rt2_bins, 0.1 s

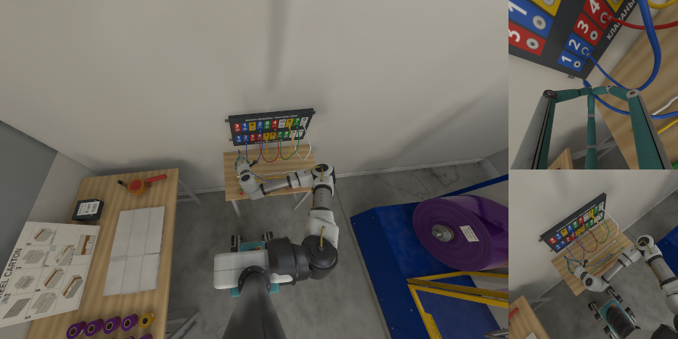R 620 30 171, 84 13 -52, -52 -8 -85, 3, tips 0 -10 200, 7 0 196, -6 -2 196. Base. Camera 44 -12 1138, 44 -4 -90, -9 -100 0

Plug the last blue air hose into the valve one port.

0 137 128 128 128 128 126 239 128 128 128 128 128 128 128 128 128 128 128 128
